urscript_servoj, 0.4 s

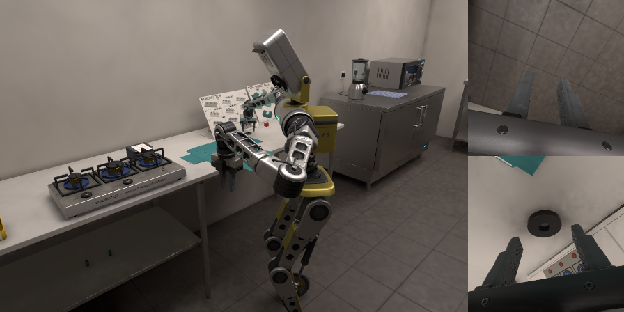R joints 85 99 -111 60 -99 55 -118, 204 -799 34, -2 -41 -91, 100 -5 0, 62. L joints 54 72 -40 128 91 -108 102, 331 300 163, 0 0 -100, -77 63 0, 30. Torso joints 436. Base. Camera 300 1345 702, 0 -93 -37, -100 1 -3
servoj([1.4879, 1.7302, -1.9353, 1.0495, -1.7296, 0.9579, -2.0595]) # right
rq_move(111) # right
servoj([0.9457, 1.2524, -0.7046, 2.2262, 1.5829, -1.8920, 1.7801]) # left
rq_move(185) # left
set_torso([0.436])
set_base([0.000, 0.000, 0.0000])

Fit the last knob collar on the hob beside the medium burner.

servoj([1.5144, 1.7147, -2.0273, 1.0273, -1.6828, 0.8854, -2.1013]) # right
servoj([0.9471, 1.2524, -0.7037, 2.2265, 1.5844, -1.8935, 1.7807]) # left
set_base([0.000, 0.000, 0.0003])
